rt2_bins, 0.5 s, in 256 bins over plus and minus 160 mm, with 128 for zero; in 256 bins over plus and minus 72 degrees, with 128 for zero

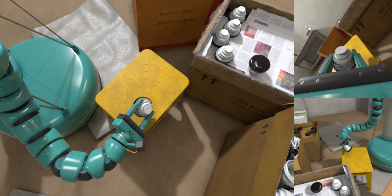R 448 -325 349, 76 63 -14, 43 -66 -61, 55. Camera 400 -499 967, 10 32 -94, 96 -29 0

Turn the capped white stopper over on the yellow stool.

0 142 133 101 74 101 150 150
